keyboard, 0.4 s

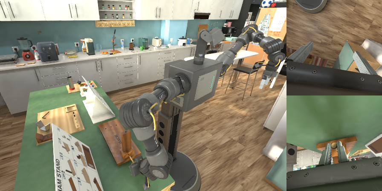R -37 728 536, -36 71 61, -86 0 -51, 17. L 897 448 999, 0 100 0, 78 0 63, 110. Base. Camera 1638, 0 48 88, 100 -1 0

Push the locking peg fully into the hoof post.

R> a6 w8 x17
